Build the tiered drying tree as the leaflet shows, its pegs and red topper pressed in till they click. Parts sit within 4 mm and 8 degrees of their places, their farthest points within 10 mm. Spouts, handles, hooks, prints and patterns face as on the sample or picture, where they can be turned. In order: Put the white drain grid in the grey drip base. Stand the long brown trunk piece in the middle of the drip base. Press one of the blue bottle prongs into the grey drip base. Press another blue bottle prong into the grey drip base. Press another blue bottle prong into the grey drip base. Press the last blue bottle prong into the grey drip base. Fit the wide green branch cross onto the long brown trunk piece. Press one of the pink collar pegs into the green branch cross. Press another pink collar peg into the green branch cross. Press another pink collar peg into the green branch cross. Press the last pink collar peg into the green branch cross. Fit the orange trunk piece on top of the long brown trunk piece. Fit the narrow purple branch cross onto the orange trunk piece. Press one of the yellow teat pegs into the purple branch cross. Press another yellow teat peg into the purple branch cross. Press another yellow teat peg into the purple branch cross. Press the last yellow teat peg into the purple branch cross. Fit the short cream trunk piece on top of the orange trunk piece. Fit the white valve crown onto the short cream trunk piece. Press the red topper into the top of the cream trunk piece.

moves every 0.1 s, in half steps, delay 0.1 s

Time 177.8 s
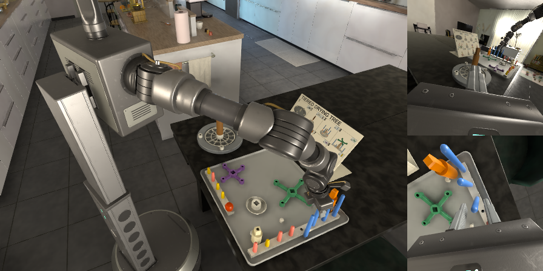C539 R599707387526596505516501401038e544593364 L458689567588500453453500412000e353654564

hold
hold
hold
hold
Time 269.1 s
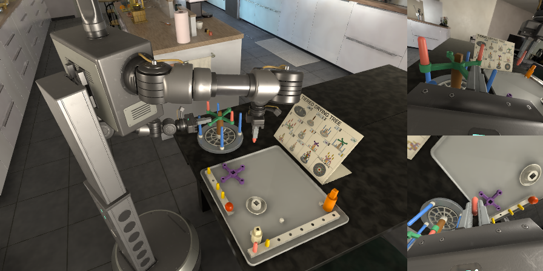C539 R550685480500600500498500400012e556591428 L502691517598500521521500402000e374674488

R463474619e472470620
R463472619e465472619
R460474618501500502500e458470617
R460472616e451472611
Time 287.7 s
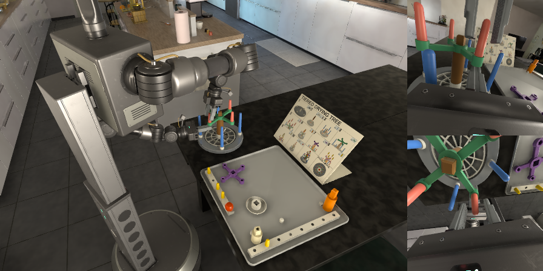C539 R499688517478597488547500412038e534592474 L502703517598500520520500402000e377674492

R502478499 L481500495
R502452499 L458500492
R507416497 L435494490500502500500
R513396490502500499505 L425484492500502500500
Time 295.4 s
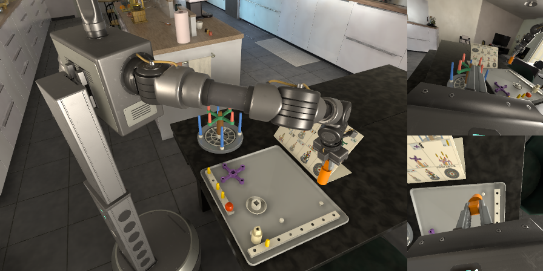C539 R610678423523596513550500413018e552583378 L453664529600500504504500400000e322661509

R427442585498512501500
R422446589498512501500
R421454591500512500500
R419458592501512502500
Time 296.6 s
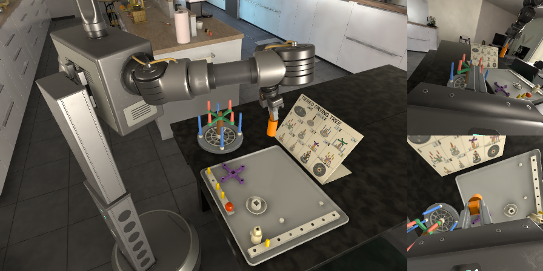C539 R567657472525596508529500404018e557570408 L452663529600500504504500400000e322661509

R416478594500512500500e478452628
R416478594500512500500e468456630
R416478596500512500500e459460630
R416478596500512500500e450462625
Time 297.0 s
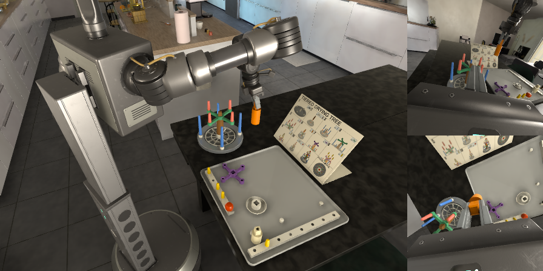C539 R551653490526596506522500402018e554561432 L452664529600500504504500400000e322661509

R417480593500512500500e440464622
R417484593500512500500e437474615
R416490594501512502500e431484611
R416496594501512502500e422484608
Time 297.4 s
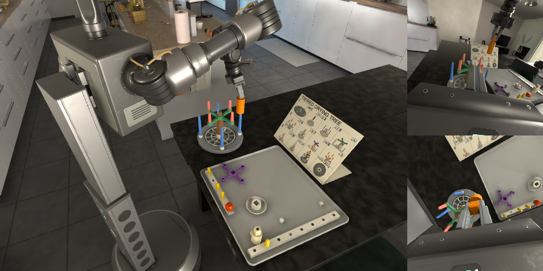C539 R536650508526596504514500401018e543554456 L452664529600500504504500400000e322661509

R418506595500512500500e416494606
R422516589500510500500e418512599
R432536576502510499500e432536582
R447548559502508499500e446544564
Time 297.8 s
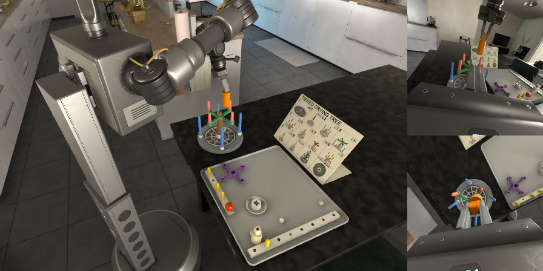C539 R521652525526596501506499400018e528554476 L452664529600500504504500400000e322661509

R467556535
R485552517
R496534506
hold
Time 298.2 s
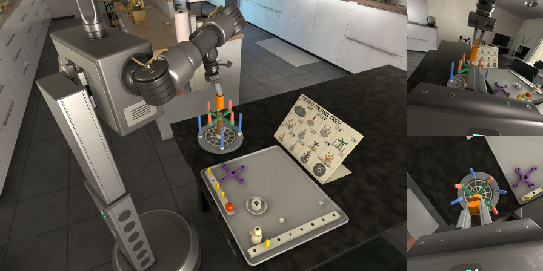C539 R515662532527596501503500400018e521562485 L452664529600500504504500400000e322661509

R500500500
hold
hold
R502508499
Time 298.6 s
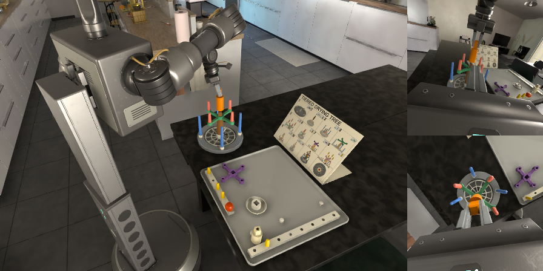C539 R515663532527596501504500400018e520563486 L452664529600500504504500400000e322661509

R502518499499500503500
R502526499
R500524500
R497524499
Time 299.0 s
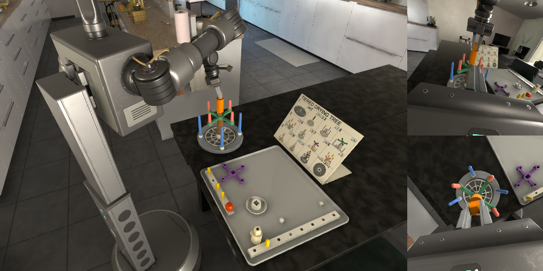C539 R515667532526597501504500400018e521567486 L452664529600500504504500400000e322661509

R496526500
R497534497
R498542496
R499536498500500500500
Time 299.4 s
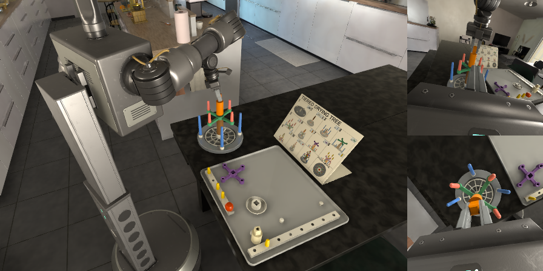C539 R514671532526597501504500400018e521569487 L452663529600500504504500400000e322661509

hold
R499510498
R501504497
R502502499
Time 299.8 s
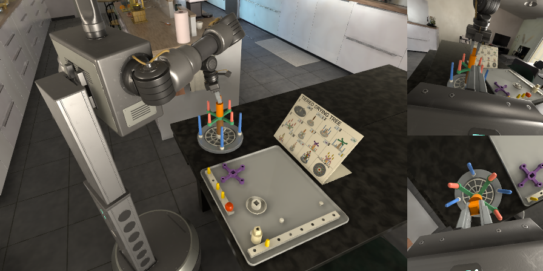C539 R514673532527596501504500400018e520571488 L452664529600500504504500400000e322661509

hold
hold
hold
R501502497500500500526
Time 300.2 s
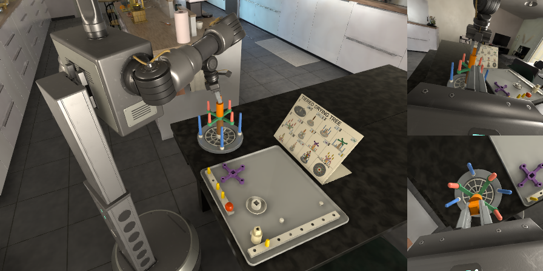C539 R514673532526596501504500400018e520571487 L452664529600500504504500400000e322661509

hold
hold
hold
R500500500
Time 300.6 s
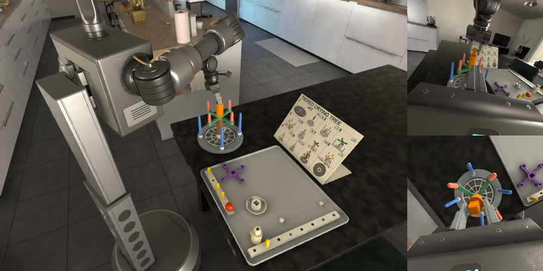C539 R514673531526596501504500400044e521571487 L452664529600500504504500400000e322661509

hold
hold
hold
hold
R502478499
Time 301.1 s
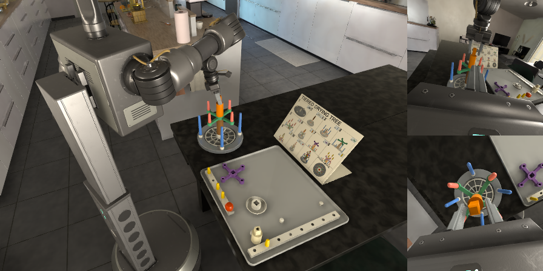C539 R514673532526596501504500400044e520571487 L452664529600500504504500400000e322661509

R501452497
R502420490e509436481
R501408482501502502516e513426473
R505416465500502504500e523430462
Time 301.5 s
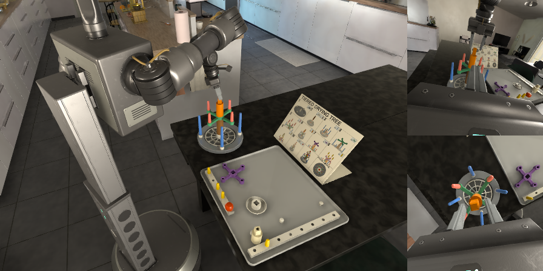C539 R515661530526597501503500400044e522562484 L452664529600500504504500400000e322661509

R507440449499504507500
R513478432499506507500
R514512420499508509500
R516546409499508509500
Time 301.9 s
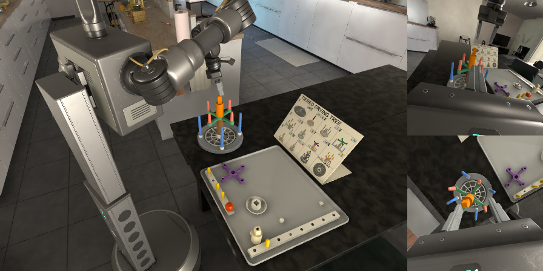C539 R516654519522598500500500400060e530556475 L452664529600500504504500400000e322661509

R515566405500506511500
R514582408500506511500
R513588412500506511500
R513592417499508509500e544566449
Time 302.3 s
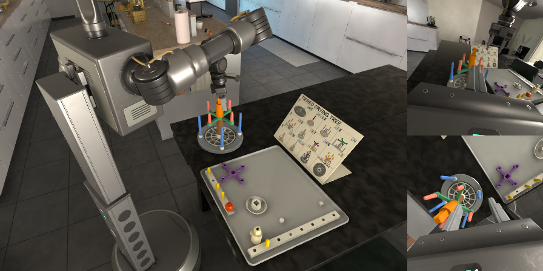C539 R519666503516599500496501400060e539563466 L452664529600500504504500400000e322661509

R514594418499508509500
R513594421499506509500
R512596419499506509500
R512596419501506508500e537590417
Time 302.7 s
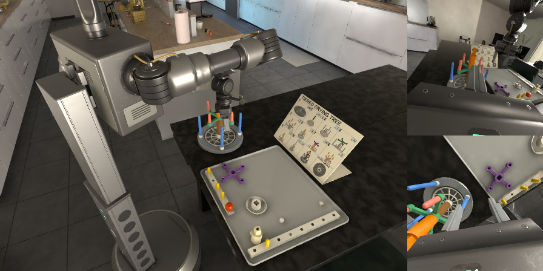C539 R521686486510600499491500400060e549580453 L452664529600500504504500400000e322661509

R514594420501506508500e528594412
R514594420501506508500e522588408
R513594421501506508500e515588401
R511594422501506508500e508582404
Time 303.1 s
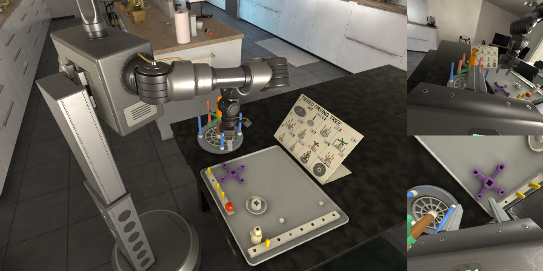C539 R524702473505600499488500401060e553593440 L452663529600500504504500400000e322661509

R511590428500506506500
R509576449502504504500
R507560469
R502534488501502502500
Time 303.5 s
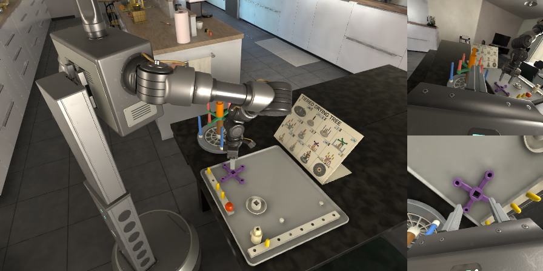C539 R526718461501600500484500401060e553607425 L453663529600500504504500400000e322661509

hold
hold
R500498500
hold
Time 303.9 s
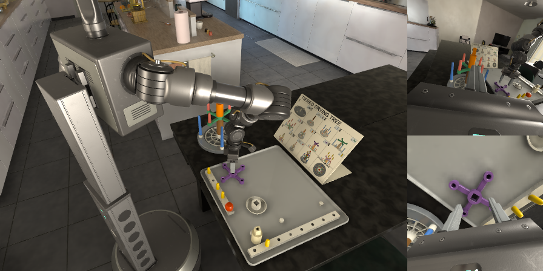C539 R526721460500600500484500401060e553609423 L452664529600500504504500400000e322661509

R500510500
R500528500
R500546500
R500556500
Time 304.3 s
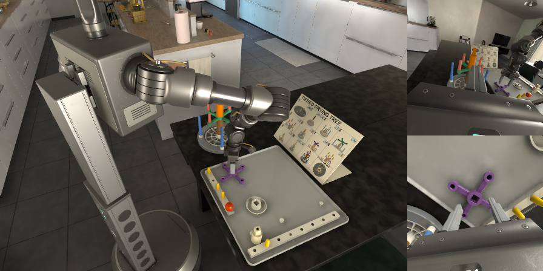C539 R526725460500600499484499401060e552612424 L452664529600500504504500400000e322661509

R500554500
R498544501
R498528501502500499500
hold
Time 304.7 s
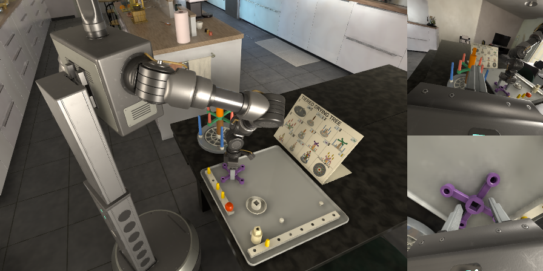C539 R526734460500600500484500401060e549618425 L452664529600500504504500400000e322661509

R500504500
hold
R502500499500500500460
R500500500500500500460
R500500500500500500460
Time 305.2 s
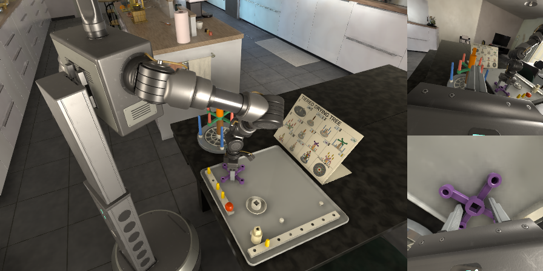C539 R526735460500600500484500401048e549619425 L452664529600500504504500400000e322661509

R500500500500500500460
hold
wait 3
R500476500e508480503
R499448503
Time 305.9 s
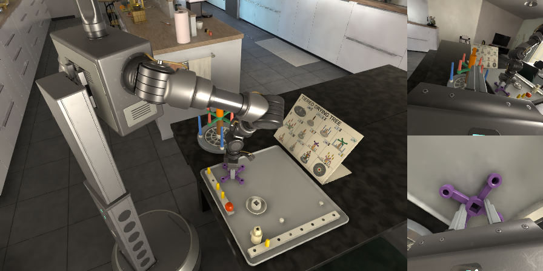C539 R526735460500600500484500401039e549618425 L452664529600500504504500400000e322661509

R499414507
R498394510500502500500
R498380520500504500500
R495378530498508501500e519418520
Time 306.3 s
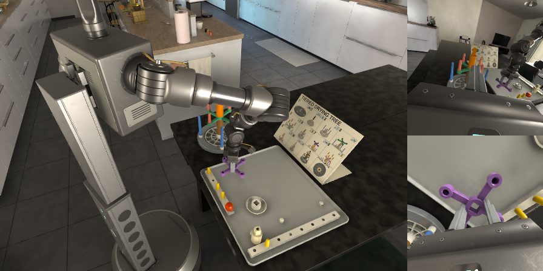C539 R526721461501600501483501401039e553610423 L452664529600500504504500400000e322661509

R492380542498510501500
R491384551498512501500
R489388563498514501500
R488392570500516500500
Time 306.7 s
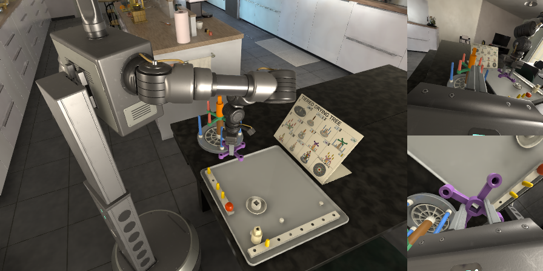C539 R524699468500600500478500403039e556595428 L452664529600500504504500400000e322661509

R485398578500518500500e488424570
R484406582499520498500e482428572
R486410590499522498500
R484416596500522500500
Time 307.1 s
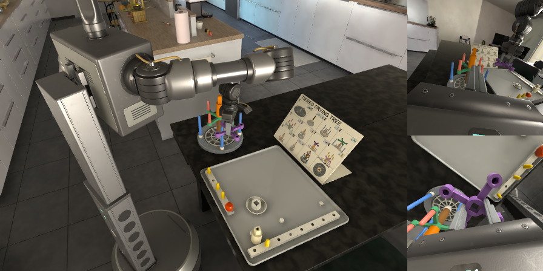C539 R522679482501600500467500406039e554581439 L452663529600500504504500400000e322661509

R482422598500522500500e467444572
R481426601500524500500e454432582
R481430605500524500500e448432582
R480434608500524500500e444442580
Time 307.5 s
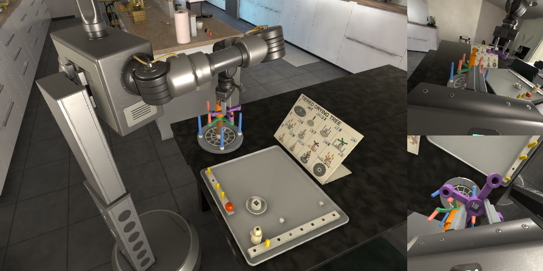C539 R519662503501600500451500413039e545566458 L453664529600500504504500400000e322661509

R480446608500526500500e441456577
R482458607502526499500e435460577
R485484595502522499500
R488510576502518499500
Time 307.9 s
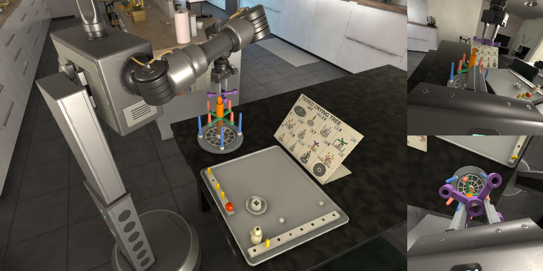C539 R515653523501600499437500422039e533559472 L452664529600500504504500400000e322661509

R493538546
R497546523500506500500
R500534506
hold
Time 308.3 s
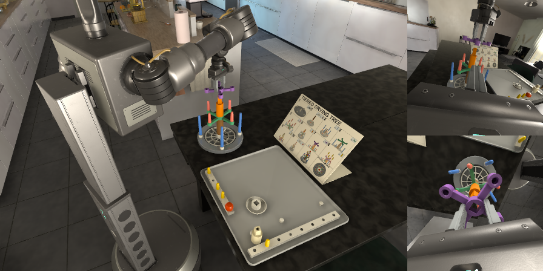C539 R514659532501600499432500427039e529565478 L452664530600500504504500400000e322661509

hold
hold
hold
R500510500
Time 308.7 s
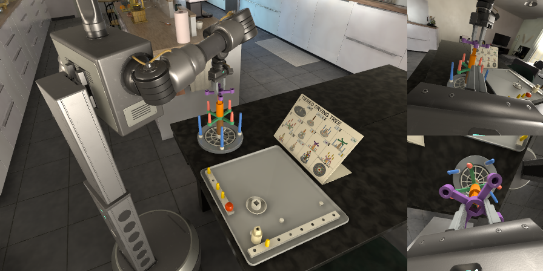C539 R514660532501600499432500427039e529565478 L452664529600500504504500400000e322661509

R499518498
R499526498
R500526500
R500534500
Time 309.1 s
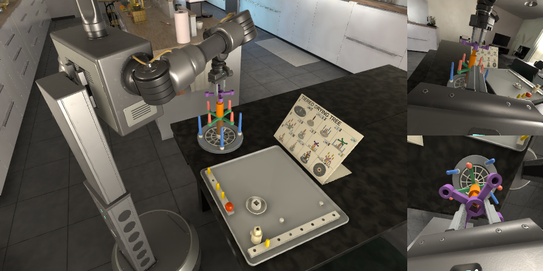C539 R514662531501600499432500427039e530567479 L452664529600500504504500400000e322661509

R500544500
R500552500
R500552500501500502500
R500536500
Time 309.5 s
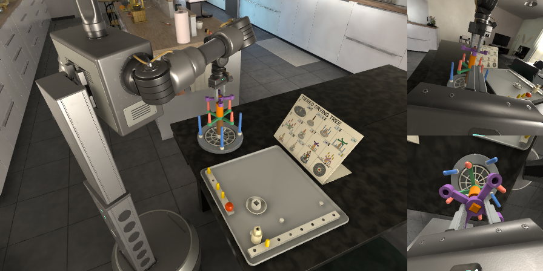C539 R514671532501600499432500427039e529575480 L452664529600500504504500400000e322661509

hold
hold
hold
hold
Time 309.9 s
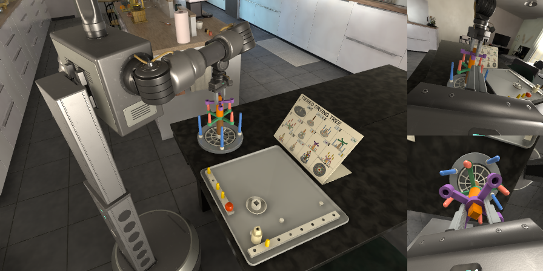C539 R514674532501600500432500427039e529576480 L452663529600500504504500400000e322661509

R502506499500500500521
hold
hold
hold
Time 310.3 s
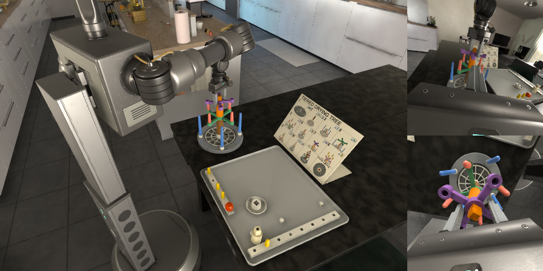C539 R514675532501600500432500427060e529577480 L452664529600500504504500400000e322661509

R499498498
hold
hold
hold
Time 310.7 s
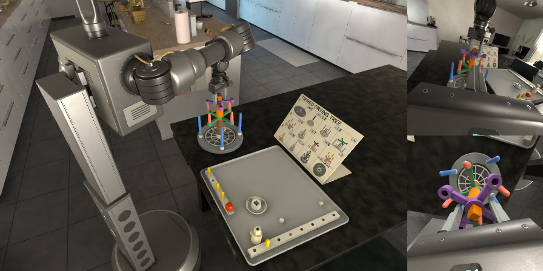C539 R514675531501600500432500427060e530577480 L452663529600500504504500400000e322661509

R500476500e501478497 L520502500
R501450497e503456492 L542504502
R506426484500498500500 L564504502
R514426466500496500480 L574504502
R522446443500492500500 L581504501
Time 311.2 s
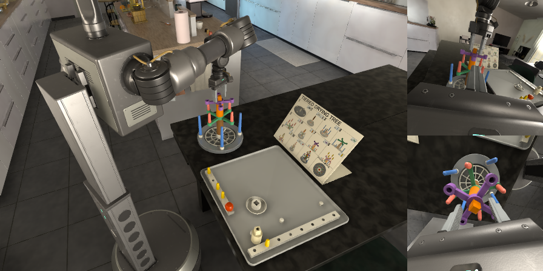C539 R514667531501600500432501427060e530570478 L459664530600500504504500400000e329665509

R530478422500490500500 L581506503
R536518405498488501500 L581506503
R538544398498486501500 L579506502
R532562394498486501500e552528426 L579504502
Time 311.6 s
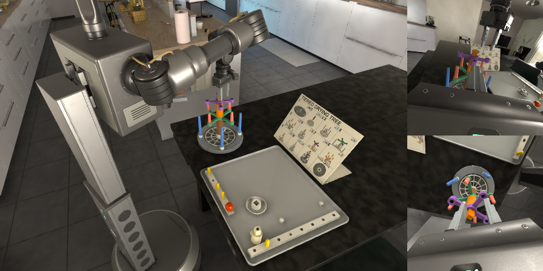C539 R519661518501600500437501423040e539565467 L474665530600500504504500400000e344671510

R523568395500484500500 L580504504500500500500
R509574397500484500500 L580502504
R493576399501484502500 L575504503
R474578402500486500500 L566502503
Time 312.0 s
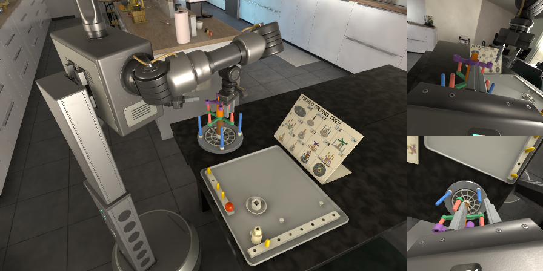C539 R524674498501600500445501417040e548571453 L489666531600500504504500400000e359674511

R457576407500486500500 L553500502
R442574414500486500500e505558485 L530498500
R429570419498486501500e501578487
R423568424498486501500e497590488
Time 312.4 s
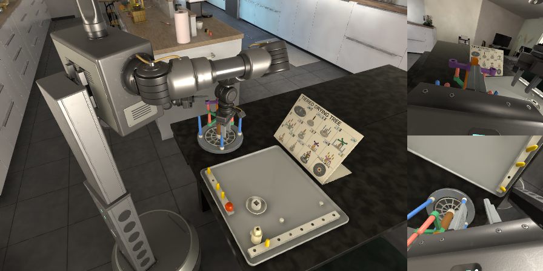C539 R515690478501600500454501411040e552586445 L500666531600500504504500400000e370675512

R420572427500486500500 L498500501
R427576435500488500500
R435580443500490500500e480608482
R453572461500492500500e480598474
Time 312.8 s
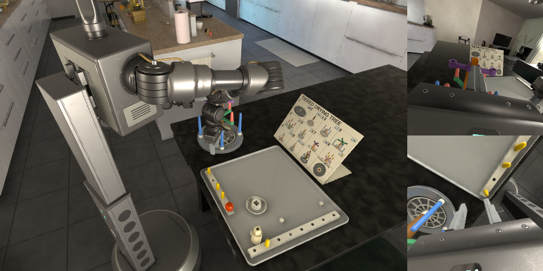C539 R503702466501600500461500408040e550600444 L500666531600500504504500400000e370675512

R472560475e485572474
R492534490
hold
hold
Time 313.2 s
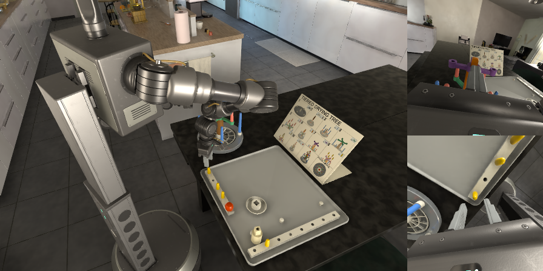C539 R496714461501600500464500407040e547615441 L500666531600500504504500400000e370675512

hold
R500522500
R500544500
R500564500
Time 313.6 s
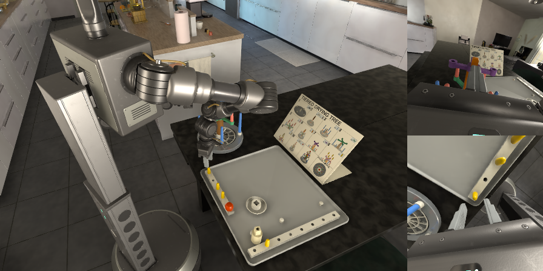C539 R496716461501600500464500407040e546617439 L500666531600500504504500400000e370675512

R498564501501500502500
R498556501
R500542500
R500522500
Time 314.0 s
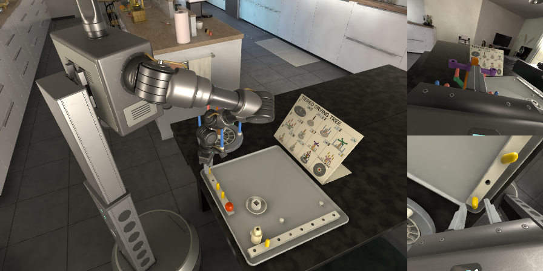C539 R496727461500600500464500407040e544624437 L500666531600500504504500400000e370675512

hold
hold
R500500500500500500460
hold
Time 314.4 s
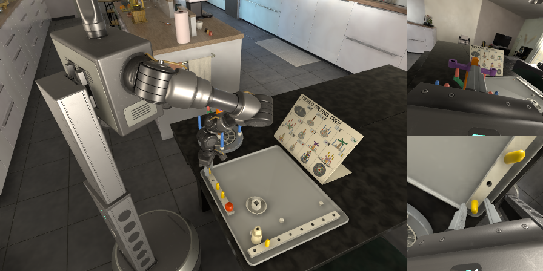C539 R496729461500600500464500407040e543625436 L500666531600500504504500400000e370675512

hold
hold
hold
hold
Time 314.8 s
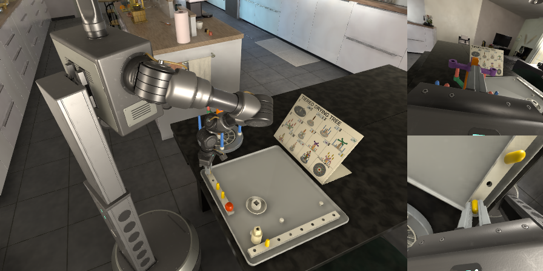C539 R496729461500600500464500407013e543625436 L500666531600500504504500400000e370675512

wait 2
R500476500
R503450503e513464516
R512418514
R522402528
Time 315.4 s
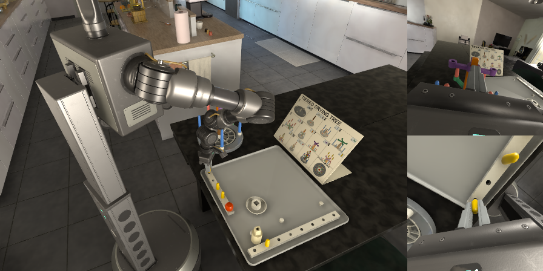C539 R497721461500600501464500407013e546619438 L500666531600500504504500400000e370675512

R538396545
R551402555
R562410565
R565418573e516412517
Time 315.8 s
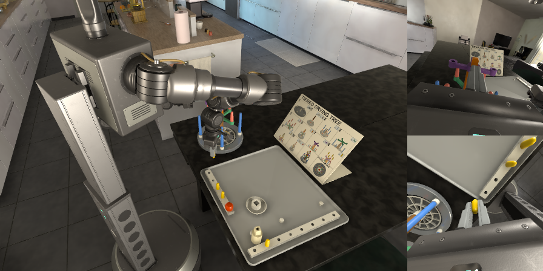C539 R504705469500600500464500407013e549607441 L500666531600500504504500400000e370675512

R565422579
R562424582
R558426586
R552426589
